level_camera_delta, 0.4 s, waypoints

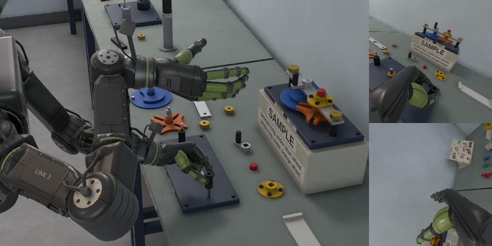R 66 545 1071, 75 -4 66, 65 21 -73, 96, tips 15 -12 123, 21 106 124, 4 106 125, -13 107 122, -28 104 102. L 46 943 1214, 71 58 -40, -49 1 -87, 7, tips 15 -31 124, 16 -60 126, 6 -45 63, -10 -42 56, -22 -41 51. Base. Camera 1027, -1 54 84, 100 1 0

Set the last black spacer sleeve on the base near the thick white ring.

R500500500500500500500 L500510500500500500493t502486496i502514496m500500500r500500500l500500500 B500500500
